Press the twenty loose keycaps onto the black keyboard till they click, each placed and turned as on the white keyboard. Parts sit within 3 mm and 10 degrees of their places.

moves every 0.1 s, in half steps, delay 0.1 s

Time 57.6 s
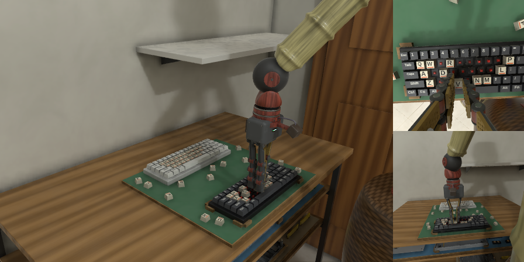C521 R542608443499600500567500574015e617466433

R503500500
R501504499
R501508499
R501508499
R503504500500500500500
R503500500500500500510
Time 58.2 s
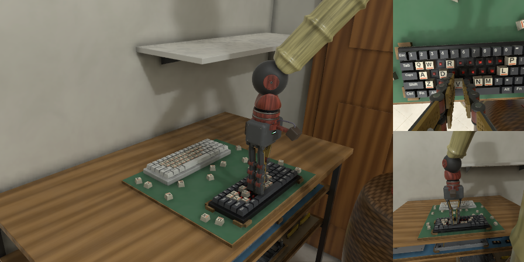C521 R542610443500600500567500574015e615466433

R501498501500500500504
hold
hold
hold
hold
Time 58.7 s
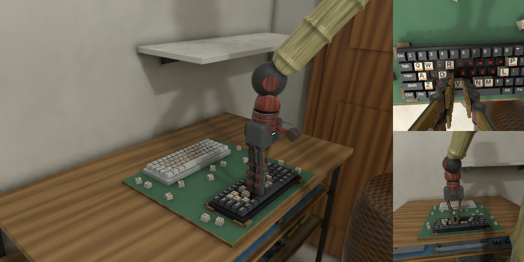C521 R542610443500600500567500574018e615467433

hold
hold
R504496499500500500489
R504492499500500500482
hold
hold
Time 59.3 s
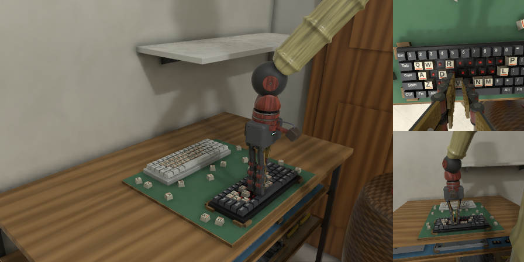C521 R542610443500600500567500574008e615466433

hold
hold
R503504500
R503510500
R503518500
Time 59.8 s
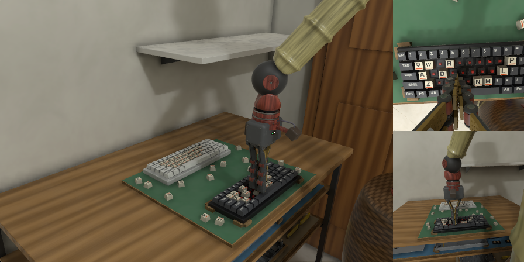C521 R542610443500600500567500574000e615466433

R501520499
R503522500
hold
hold
R497498494501500501516
